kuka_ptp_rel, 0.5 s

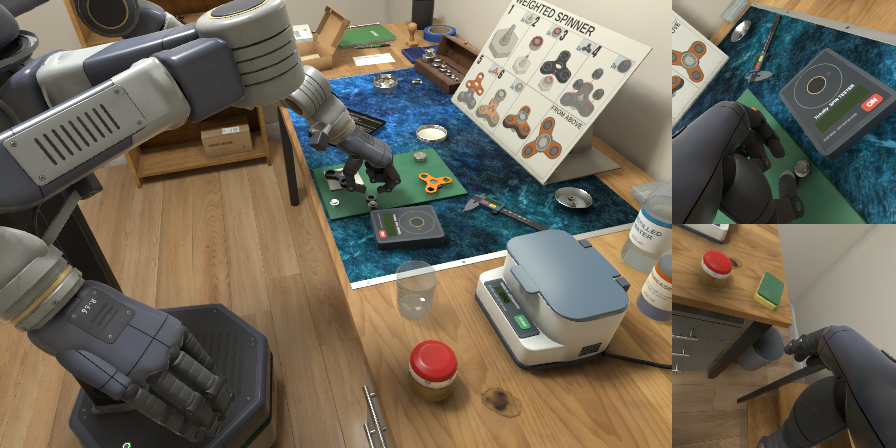R joints 11 100 89 124 -65 -100 -112, 267 -471 187, 0 0 -100, 94 -34 0, 96, tips 15 -12 123, 21 106 124, 4 106 125, -13 107 122, -28 104 102. L joints 17 47 -70 88 17 -79 50, 536 7 37, -1 0 -100, -99 14 1, 9, tips 18 -29 106, 18 -64 108, 6 -44 74, -10 -41 66, -21 -39 59. Torso joints 502. Base. Camera 429 -732 594, 3 76 -65, 100 -9 -5

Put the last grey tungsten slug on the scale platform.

L: PTP_REL {A1 -1.69, A2 0.30, A3 0.40, A4 -1.01, A5 -0.86, A6 -0.75, A7 1.95}
L: GRIP(8.9)
L: SET_thumb({thumb_x 0.0, thumb_y -1.1, thumb_z 0.5})
L: SET_index({index_x 0.0, index_y 1.4, index_z 0.8})
